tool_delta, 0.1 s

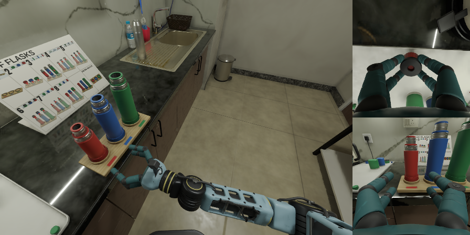R -159 429 205, -91 0 41, 41 0 91, 69, tips 19 -42 131, 19 43 132, -19 42 131, -19 -43 132. L -664 456 -101, 0 100 0, -94 0 35, 24, tips 19 20 130, 19 -21 131, -19 -21 131, -19 20 131. Base. Camera 1366, 0 73 68, 100 0 0

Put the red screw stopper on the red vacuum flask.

R500500500500500500499t500500500i500500500m500501500r500500500 L484504488500500500485t500490497i500516494m500515495r500486495 B500500500
